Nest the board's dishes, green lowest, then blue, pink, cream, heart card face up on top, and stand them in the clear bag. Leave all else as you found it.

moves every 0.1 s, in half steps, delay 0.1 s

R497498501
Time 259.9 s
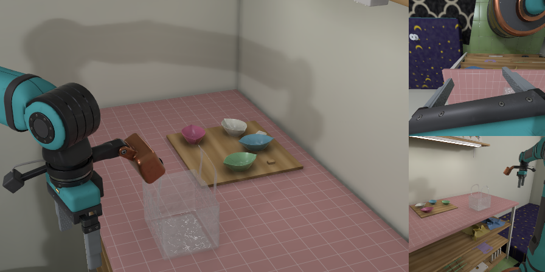C526 R446645439500600500445500584110

R501494512
R508490530501500498500
R518482557502500496500
R529476581502500495497
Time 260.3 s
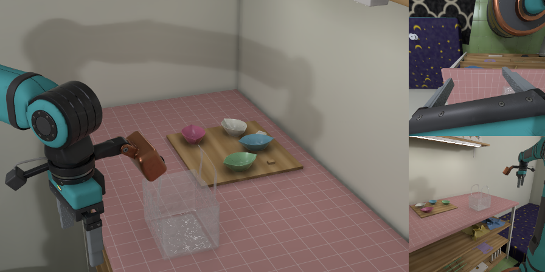C526 R447645441500600500445500584110

R538470605503500493500
R545468624505500494500
R548468636506502492500
R550470641506502492497
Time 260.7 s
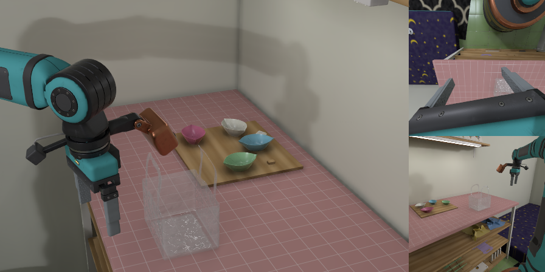C526 R453641457503600502446500584107

R552474647507502490500
R552476647507500490500
R553480649506500492500
R553484649506500492500
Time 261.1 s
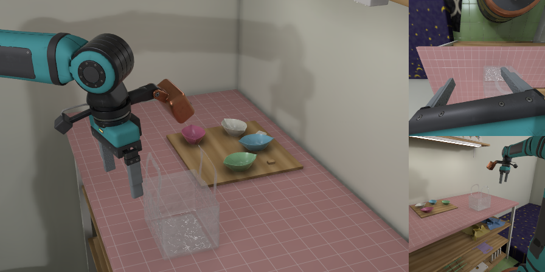C526 R460637476507600504446501584104

R553488649506500492500
R553490649507500490496
R554494650507500490500
R554498650509502491496
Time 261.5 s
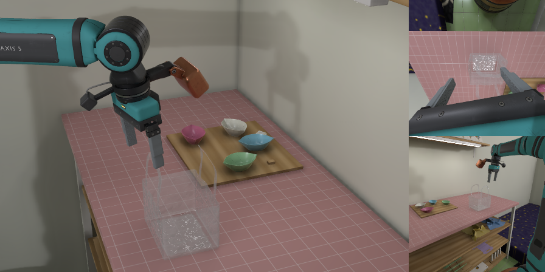C526 R469635499511599506446501584103

R554504650509502491500
R553506649
R553510649506500492500
R553514648506500492500
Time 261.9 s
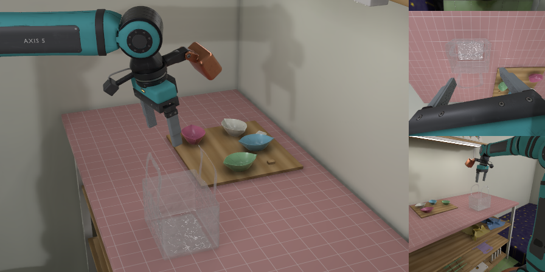C526 R478636525516598509447500585099

R553518648507500490500
R553522648507500490496
R553526648507502490500
R552528647507502490500
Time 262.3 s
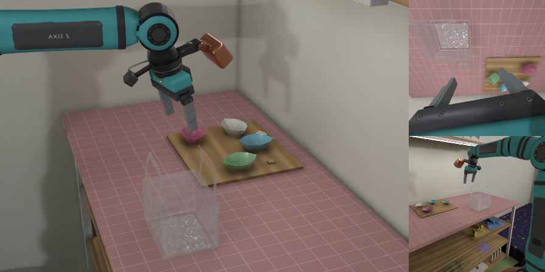C526 R487639548520597512447501585095

R552534645507502490500
R552536645507500490500
R553540643506500492500
R551542642506500492497
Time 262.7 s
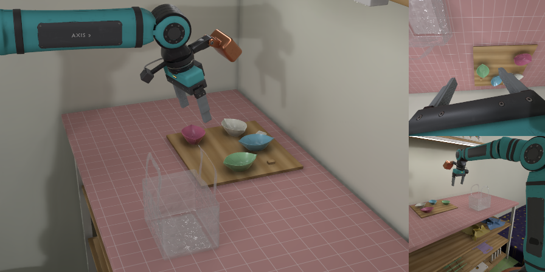C526 R495644570525596514448501585095

R551546640506500492500
R549548634506500492497
R545546622506500492500
R539544608506500492500
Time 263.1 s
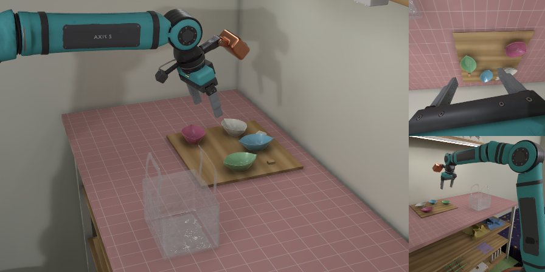C526 R503651591528594517448500585091

R533536587
R525528571
R517520550502500496500
hold
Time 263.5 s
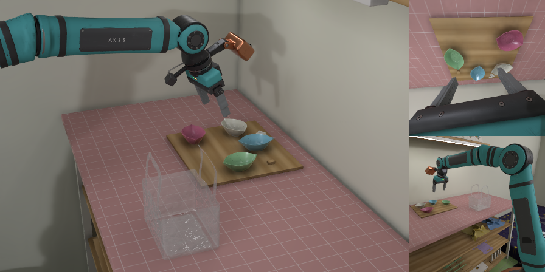C526 R507657604531593518448500586091

hold
hold
hold
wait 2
R498496499
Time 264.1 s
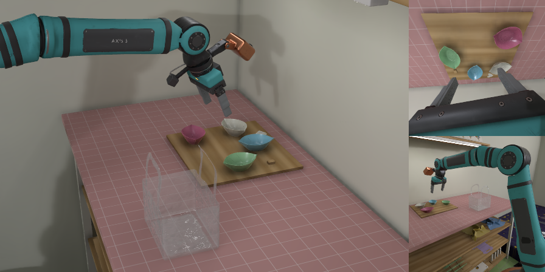C526 R509658607532593519448500586091

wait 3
R514506504503506499500
R530518511503514497500
R557536519502522495500
R575548528503530493500
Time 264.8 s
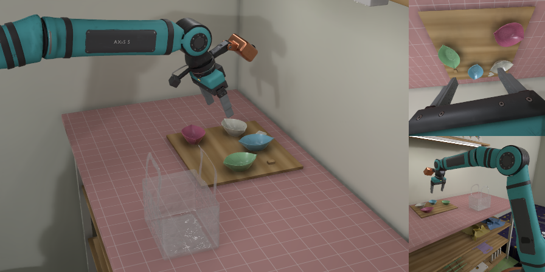C526 R511660608533592519452500588091

R591558533502534490500
R598564536503538488500
R594560534503536488500
R585554530502534490500
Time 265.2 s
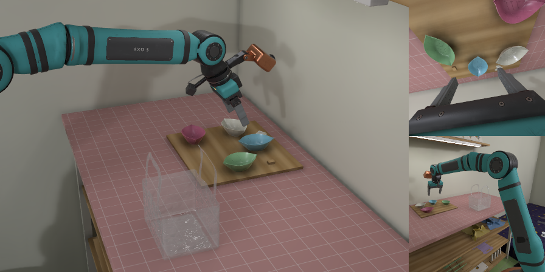C526 R523668612539591514466500594091

R571542523502528492500
R553532518501522494500
R534520511
hold
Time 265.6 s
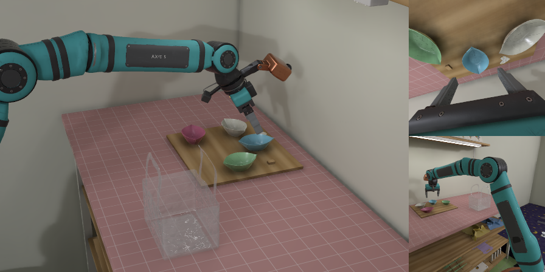C526 R536676617545589508483500599091

R505502502501502498500
R500498500
hold
hold
R498514499500500500497
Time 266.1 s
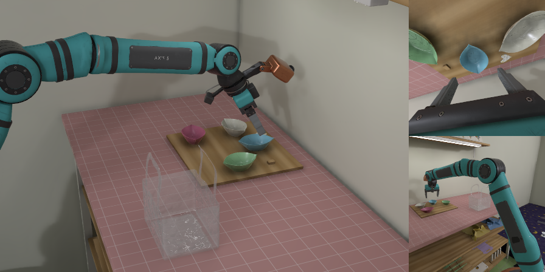C526 R538677618546589507484500599091

R496530498500500500496
R496542500
R496544500
R496540500
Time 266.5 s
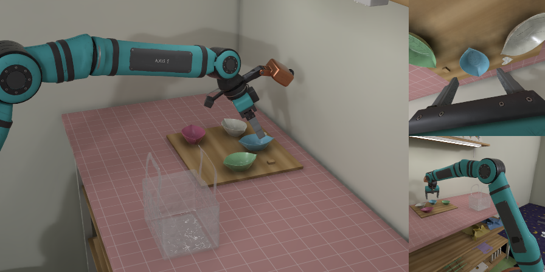C526 R538681618546589507484500599087

R496534498
R498526499
R498518499
hold
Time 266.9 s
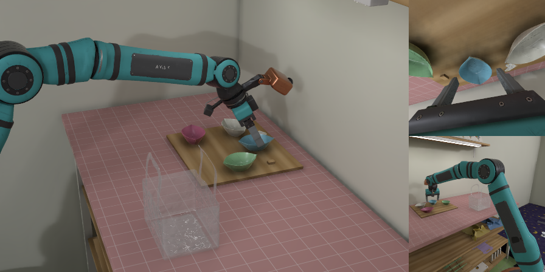C526 R538687618546589507484500599087

hold
hold
R498498499500500500460
R498498499500500500460
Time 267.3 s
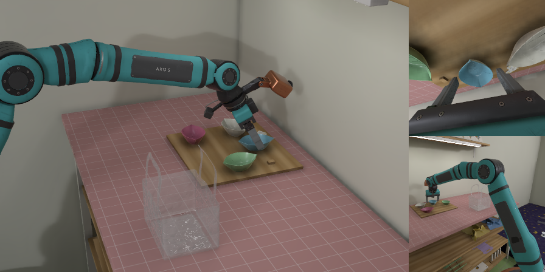C526 R538688618546589507484500599087

R498498499501500498460
R498498499501500498490
R498494499500500500490
R497480501500500500490
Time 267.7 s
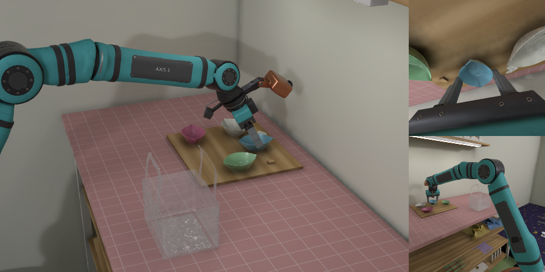C526 R538688618546588507484500599069

R498462499
R493438490500494500500
R486424474500488500500
R473432444500480500500
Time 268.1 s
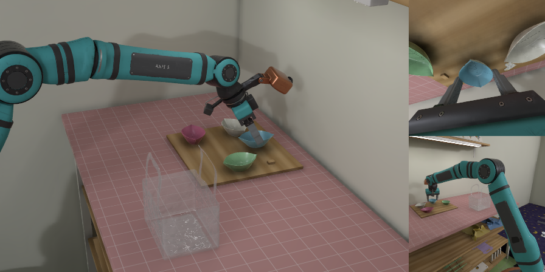C526 R537684617546588507484500599069

R459450417500476500500
R452476399500472500500
R449494395500474500500
R454504404500476500500
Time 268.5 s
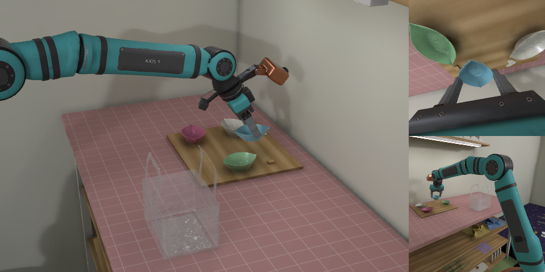C526 R533676607545588513472500596069

R458508415500480500500
R465508431500484500500
R472506445500486500500
R481504465
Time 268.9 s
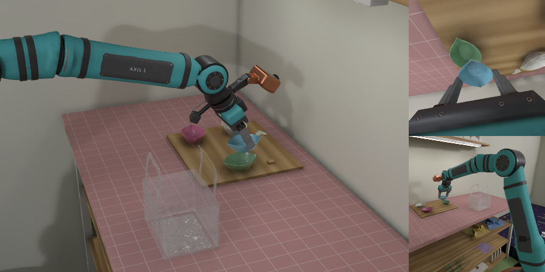C526 R526677593543588518461500592069

R489500480
hold
hold
hold
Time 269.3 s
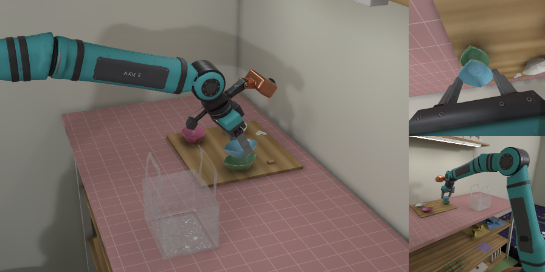C526 R524678589543588520458500591069

R496510500
R496524500500502500500
R496534500
R496538500
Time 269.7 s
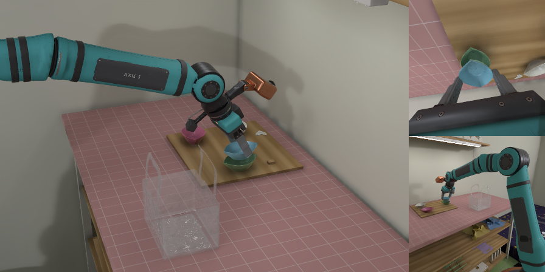C526 R524680589543588520458500591069

R496532500
R497526501
R497520501
R497514501500500500511
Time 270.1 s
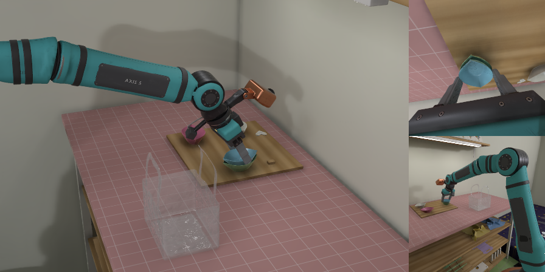C526 R524685589543588519458500591069

hold
hold
hold
R498494499
R497478501500498500500
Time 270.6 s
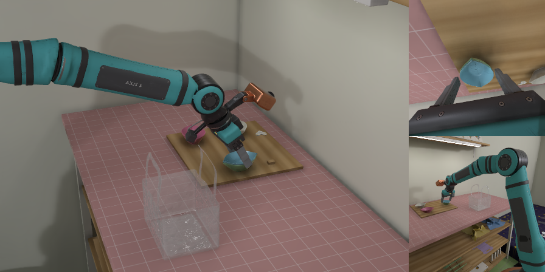C526 R524687589542588519458500591080

R497458503500492500500
R487444514500480500500
R478442529500464500503
R466450546500454500500
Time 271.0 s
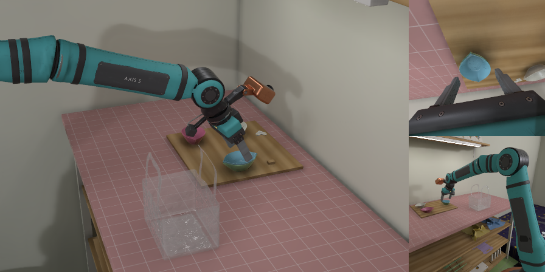C526 R523682590541588522453500588080

R458464558500448500504
R452478566500446500500
R449488569500446500500
R447494568500446500500
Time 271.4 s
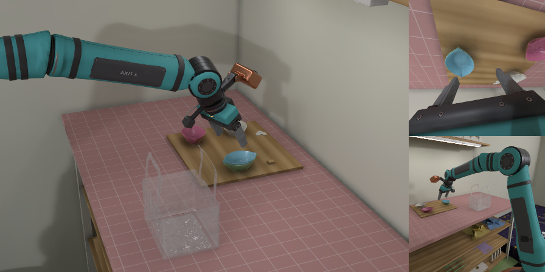C526 R517677598534589531431501573084

R447496568502446501500
R446498570501446503503
R446498570501446503500
R447498568499446502500
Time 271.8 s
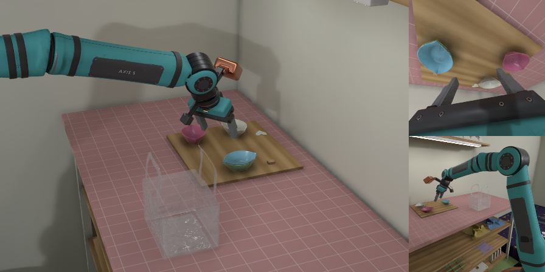C526 R509676609523589540413501550087

R445498567500446500500
R445500567500446500500
R445500567502446501503
R446500565501446503500
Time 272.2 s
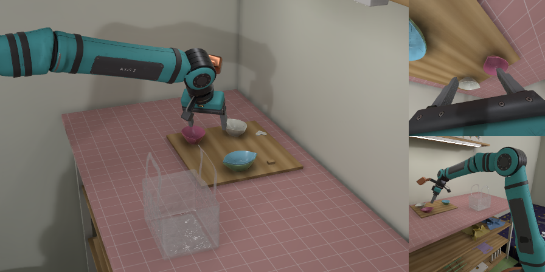C526 R502676618513589544404501527087

R447500564499446502500
R453498555499452502500
R462498544500462500500
R475498530502476501500
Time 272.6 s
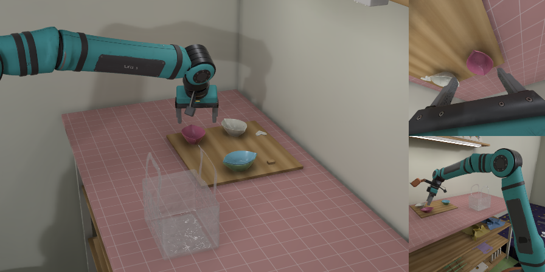C526 R493677629499589545400501496090

R486498516
hold
hold
hold
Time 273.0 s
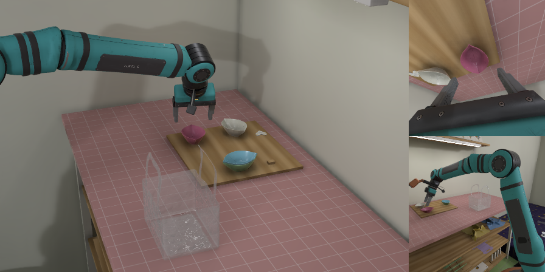C526 R491677632495589545401500488090

R498514499
R498530499500498500497
R498542499
R498546499
R498542499
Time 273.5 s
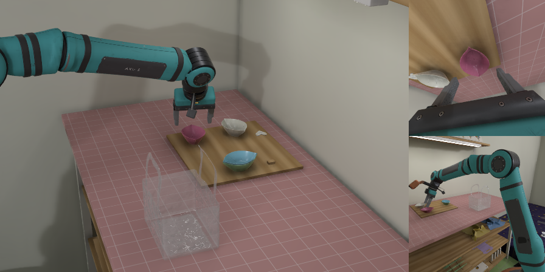C526 R491681632494589545401500487087

R496536498
R498526499
R498516499
R498508499
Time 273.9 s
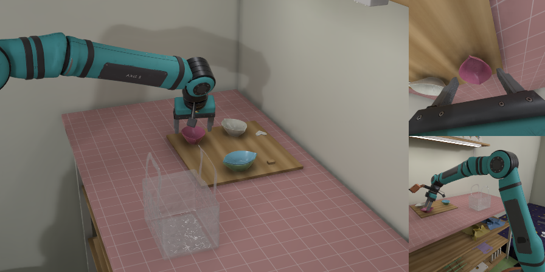C526 R491686632494589545401500487087

hold
hold
R497498501500500500460
R497498501500500500460
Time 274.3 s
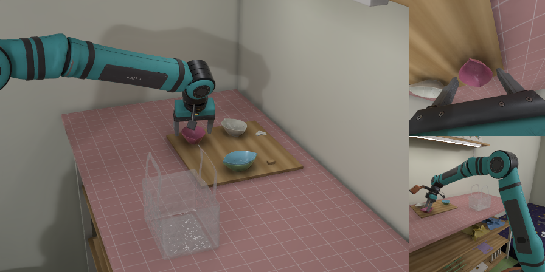C526 R491688632494589545401500487087

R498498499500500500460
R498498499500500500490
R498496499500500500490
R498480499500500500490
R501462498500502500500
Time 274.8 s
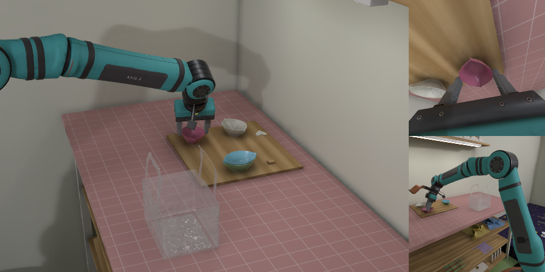C526 R491688632494589545401500487069

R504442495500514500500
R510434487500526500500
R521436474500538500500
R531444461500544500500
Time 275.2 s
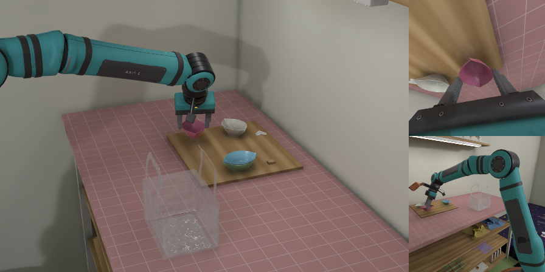C526 R492682631496589545400500492069

R538462451501548498500
R544476443499550497500
R545486439499550497500
R546492438498552499500
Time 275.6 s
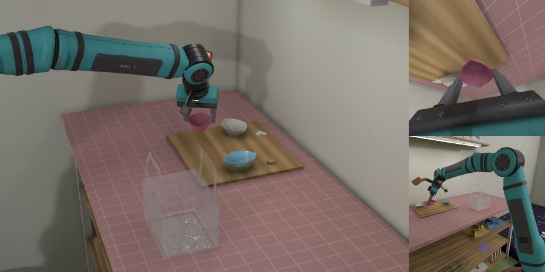C526 R497675625507589545401500517069

R549498437500552500500
R547500436500550500500
R548502434499550497500
R546502433499550497500
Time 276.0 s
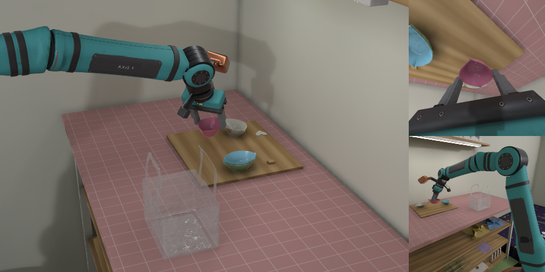C526 R505675615519589541410499543069

R548502434499550497500
R545502435498550499500
R546502433498550499500
R546502433498550499500
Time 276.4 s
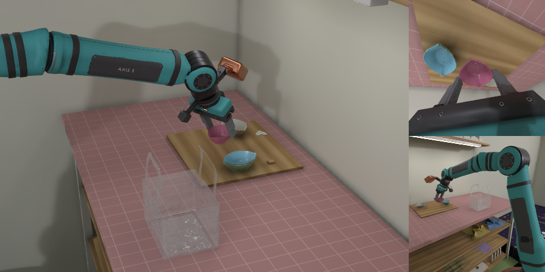C526 R512676605529589535424500565069

R546500433499550497500
R544500437499550497500
R538500445499544497500
R530500454500534500500
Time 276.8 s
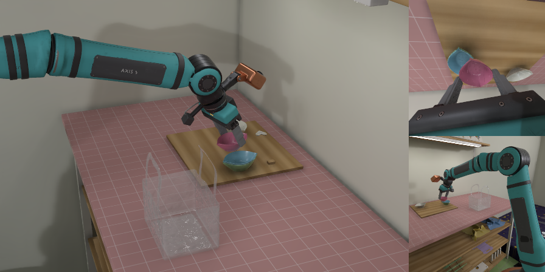C526 R519676596537589527442500581069

R518500471500522500500
hold
R502498495
R499498497498502499500
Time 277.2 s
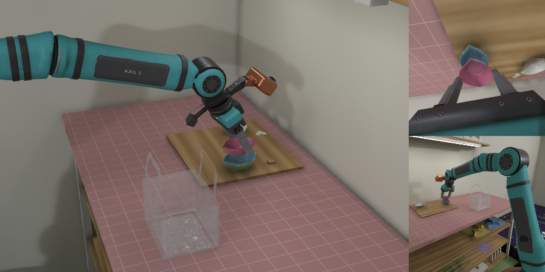C526 R524677589541589520458499591069

hold
hold
R497496501
R497498501
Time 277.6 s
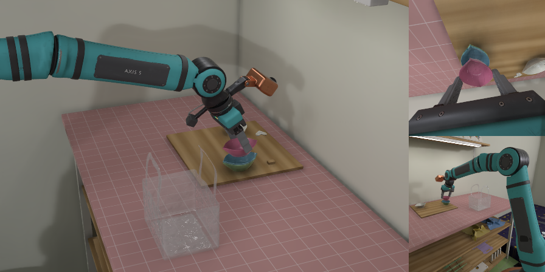C526 R524677589541589518459500591069

R497510501
R497524501
R497534501500502500500
R497536501
R496530500
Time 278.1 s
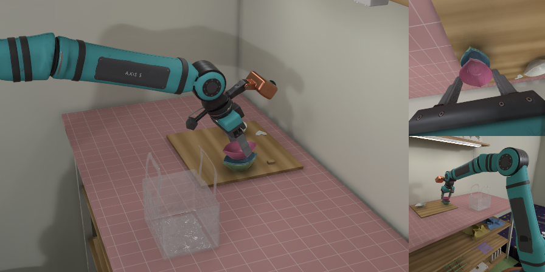C526 R524679589541589518459500591069

R496526500
R496518500
R497512501500500500511
hold
